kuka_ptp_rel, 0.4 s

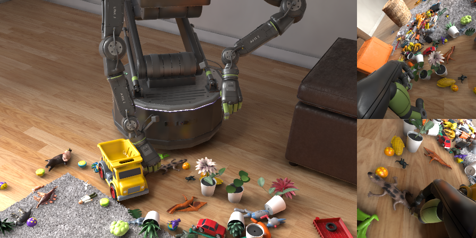R joints 26 11 -99 24 10 9 76, 337 -127 18, -23 17 -96, 91 39 -15, 0, tips 18 42 124, 20 51 125, 7 45 65, -10 42 58, -22 41 53. L joints 60 40 -116 108 5 -56 98, 387 132 273, -1 0 -100, -98 20 1, 31, tips 16 -15 107, 16 -78 107, 6 -44 74, -10 -40 66, -21 -39 60. Torso joints 8. Camera 1688 -387 1119, -82 21 -53, 23 97 3

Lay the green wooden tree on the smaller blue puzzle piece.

R: PTP_REL {A1 -0.24, A2 -0.85, A3 4.25, A4 -1.23, A5 -3.35, A6 -1.41, A7 -8.55}
R: SET_thumb({thumb_x 0.5, thumb_y 2.8, thumb_z -1.7})
R: SET_index({index_x 0.5, index_y -4.3, index_z -2.3})
R: SET_middle({middle_x 0.0, middle_y 0.5, middle_z -2.0})
R: SET_ring({ring_x -0.2, ring_y 1.5, ring_z -2.4})
R: SET_little({little_x 0.2, little_y -0.1, little_z -1.1})
L: GRIP(30.6)
